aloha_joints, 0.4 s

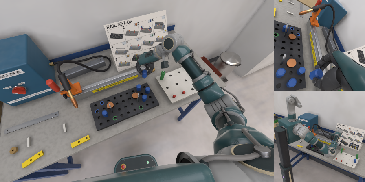R joints 35 34 -29 94 69 -81 -40, 544 -121 165, 0 -1 -100, 35 94 -1, 20, tips 16 30 124, 24 65 125, 7 65 125, -10 43 56, -22 42 51. Torso joints 845. Base. Head -9 59. Camera 121 -14 701, 50 -7 -86, -15 -99 0
[0.613, 0.592, -0.500, 1.638, 1.205, -1.420, -0.698, 0.21, 0.016, 0.030, 0.124, 0.024, 0.065, 0.125, 0.007, 0.065, 0.125, -0.010, 0.043, 0.056, -0.022, 0.042, 0.051, 0.845, 0.000, 0.000, 0.000, -0.150, 1.035]

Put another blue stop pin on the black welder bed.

[0.657, 0.438, -0.638, 1.687, 1.144, -1.449, -0.652, 0.06, 0.017, 0.053, 0.115, 0.022, 0.053, 0.121, 0.006, 0.052, 0.120, -0.010, 0.043, 0.056, -0.021, 0.042, 0.050, 0.845, 0.000, 0.000, 0.000, -0.150, 1.034]
